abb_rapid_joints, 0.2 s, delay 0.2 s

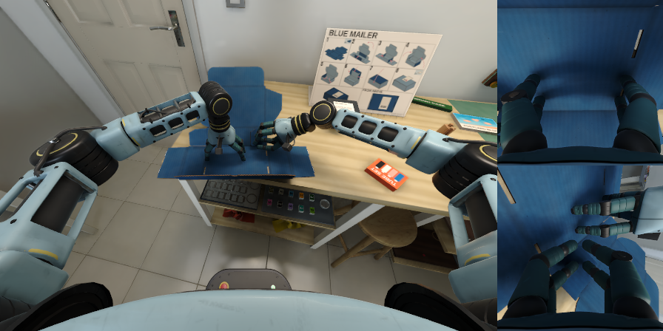R joints 80 44 -91 89 125 -42 -56, 550 -38 850, 15 79 -59, 11 58 81, 5, tips 19 -11 131, 19 11 131, -19 11 131, -19 -11 131. L joints 78 25 -79 85 77 -93 -32, 518 82 815, 5 0 -100, 0 100 0, 112, tips 18 64 131, 19 -64 131, -19 -64 131, -19 64 131. Torso joints 575. Base. Head 0 53. Camera 126 -1 1267, 60 0 -80, 0 -100 0
T_ROB_R: MoveAbsJ [80.4,43.9,-91.1,88.7,125.4,-41.7,-56.0], vmax, fine, tool0;
T_ROB_R: g_MoveTo 5.4;
T_ROB_R: Set_thumb [18.5,-11.0,131.1];
T_ROB_R: Set_index [18.6,10.6,131.3];
T_ROB_R: Set_middle [-18.6,10.9,131.4];
T_ROB_R: Set_ring [-18.6,-10.6,131.1];
T_ROB_L: MoveAbsJ [78.2,25.3,-79.1,85.5,76.6,-93.4,-31.6], vmax, fine, tool0;
T_ROB_L: g_MoveTo 111.7;
T_ROB_L: Set_thumb [18.4,64.2,131.0];
T_ROB_L: Set_index [18.6,-64.1,130.8];
T_ROB_L: Set_middle [-18.6,-64.0,130.6];
T_ROB_L: Set_ring [-18.6,63.8,130.9];
Set_torso [574.6];
Set_base [0.0,0.0,0.0];
Set_head [0.0,52.9];

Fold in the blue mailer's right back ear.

T_ROB_R: MoveAbsJ [80.4,43.4,-91.0,88.1,125.5,-41.9,-56.1], vmax, fine, tool0;
T_ROB_R: g_MoveTo 5.8;
T_ROB_R: Set_thumb [18.5,-11.4,131.3];
T_ROB_R: Set_index [18.6,10.4,131.3];
T_ROB_R: Set_middle [-18.6,11.3,131.6];
T_ROB_R: Set_ring [-18.6,-11.4,131.3];
T_ROB_L: MoveAbsJ [77.6,25.6,-79.6,85.9,75.9,-92.5,-31.9], vmax, fine, tool0;
T_ROB_L: g_MoveTo 97.4;
T_ROB_L: Set_thumb [19.4,55.1,134.0];
T_ROB_L: Set_index [18.6,-51.6,134.0];
T_ROB_L: Set_middle [-18.6,-64.0,131.0];
T_ROB_L: Set_ring [-18.6,63.6,130.9];
Set_base [0.1,0.1,0.0];
